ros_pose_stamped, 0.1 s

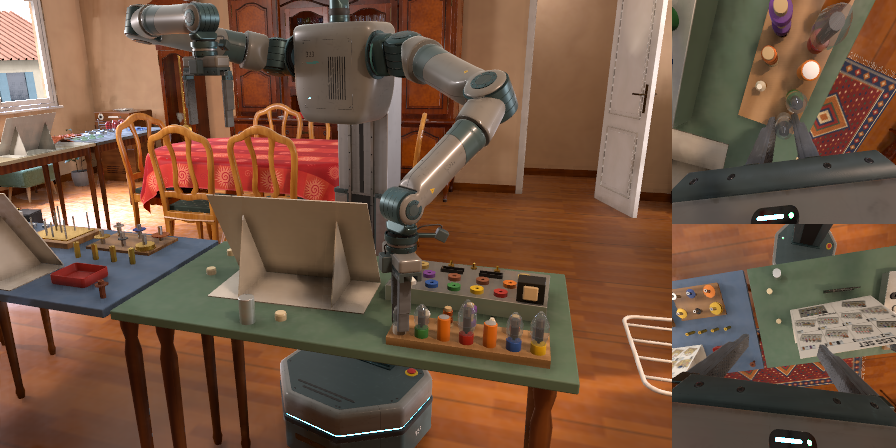R 512 -104 1235, 0 0 -100, 0 100 0, 128. L 578 513 843, 0 0 -100, 69 72 0, 29. Base. Camera 1522 1029 1394, -78 -56 -29, -58 81 -2
right_pose: {position: {x: 0.5120, y: -0.1037, z: 1.2355}, orientation: {x: 0.000, y: -1.000, z: 0.001, w: 0.001}}
right_gripper: {position: 0.1280}
left_pose: {position: {x: 0.5779, y: 0.5128, z: 0.8434}, orientation: {x: -0.374, y: -0.927, z: 0.001, w: 0.002}}
left_gripper: {position: 0.0287}
base: {forward: 0.0000, left: 0.0000, turn_left: 0.000}

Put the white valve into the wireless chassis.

right_pose: {position: {x: 0.5120, y: -0.1038, z: 1.2354}, orientation: {x: 0.000, y: -1.000, z: 0.001, w: 0.001}}
left_pose: {position: {x: 0.5772, y: 0.5122, z: 0.8718}, orientation: {x: -0.376, y: -0.926, z: 0.001, w: 0.002}}
left_gripper: {position: 0.0000}
base: {forward: 0.0000, left: 0.0001, turn_left: 0.000}
